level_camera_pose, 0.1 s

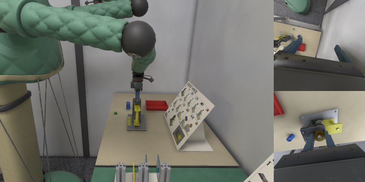R 17 431 1073, 0 100 0, 9 0 -100, 35. L -315 -38 1564, 0 100 0, -2 0 100, 110. Base. Camera 602, 1 33 94, 100 -3 0
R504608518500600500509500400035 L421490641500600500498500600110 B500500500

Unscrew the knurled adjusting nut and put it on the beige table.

R504608518500600500557500418025
